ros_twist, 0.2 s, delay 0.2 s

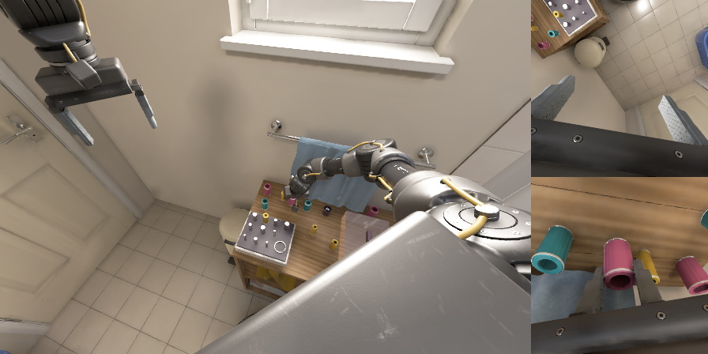R 546 -421 66, 31 -14 -94, 41 91 0, 35. L 557 64 625, 0 0 -100, 0 100 0, 110. Base. Camera 119 -38 867, 58 -31 -76, -47 -88 0

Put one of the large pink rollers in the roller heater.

right_twist: {linear: {x: -0.016, y: 0.206, z: 0.131}, angular: {x: 0.00, y: -0.01, z: 0.49}}
right_gripper: {position: 0.000}
left_twist: {linear: {x: 0.000, y: 0.000, z: 0.000}, angular: {x: 0.00, y: 0.00, z: 0.00}}
left_gripper: {position: 0.110}
cmd_vel: {linear: {x: 0.000, y: 0.000}, angular: {z: 0.00}}
